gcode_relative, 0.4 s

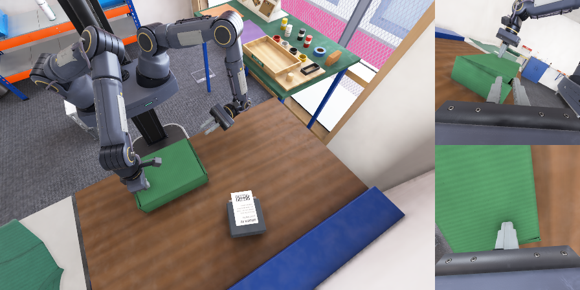R 544 -83 101, 0 0 -100, 98 -17 0, 0. L 447 219 118, 21 -98 2, -91 -19 37, 20. Base. Camera 904 49 784, -47 23 -86, 50 87 -4

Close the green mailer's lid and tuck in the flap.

T1 G91 G1 X-0.8 Y0.1 Z-10.2 A-0.1 B0.1 C0.0 S0.0
T2 G91 G1 X16.7 Y24.8 Z28.2 A-1.4 B16.7 C14.7 S20.3
